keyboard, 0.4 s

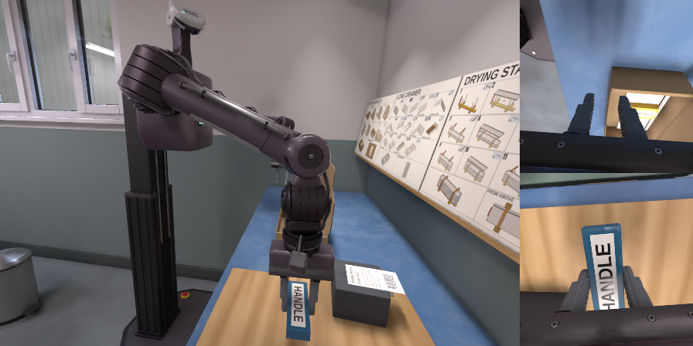R 82 345 395, 1 100 0, -99 1 14, 40. L 107 287 1082, -7 91 -42, 99 0 -17, 30. Base. Camera 437, 1 22 98, 100 -3 0

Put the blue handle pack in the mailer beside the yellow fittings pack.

R> d13 r25 w84 e22 x3
